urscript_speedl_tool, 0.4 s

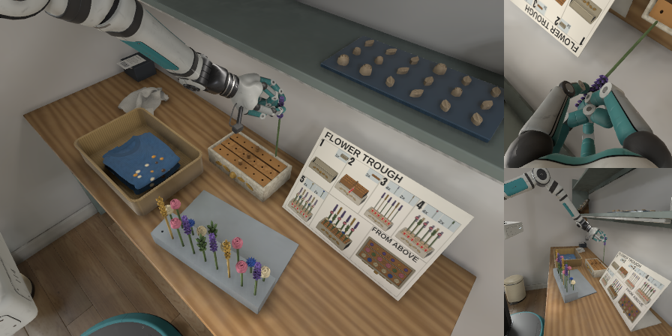R 87 515 668, 84 51 18, -18 -4 98, 19, tips 0 -9 146, -10 3 116, 12 18 146, -12 18 146, 20 7 91. Base. Camera 847, 1 76 65, 100 -2 0

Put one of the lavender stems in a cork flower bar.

speedl(in_tool([0.030, 0.010, 0.069, -0.05, 0.05, -0.02]), a=5)
rq_move(248)
set_thumb([0.000, 0.000, 0.000])
set_index([0.000, 0.000, 0.000])
set_middle([0.000, 0.000, 0.000])
set_ring([0.000, 0.000, 0.000])
set_little([0.000, 0.000, 0.000])
set_base([0.000, 0.000, 0.000])
